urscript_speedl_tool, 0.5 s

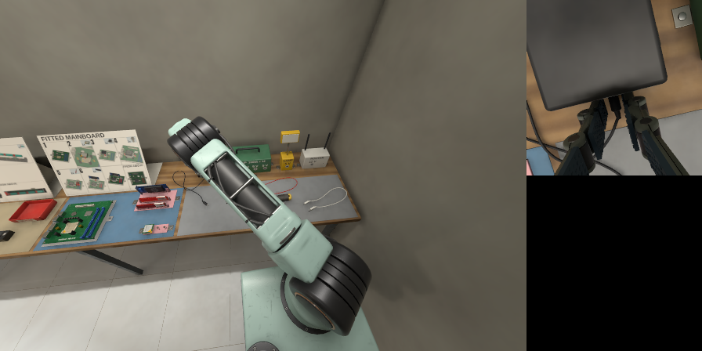R -307 699 592, -2 98 18, 99 0 12, 21. Camera 751, 0 77 64, 100 0 0

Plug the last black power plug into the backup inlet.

speedl(in_tool([-0.019, 0.005, -0.073, -0.08, 0.00, 0.37]), a=5)
rq_move(217)
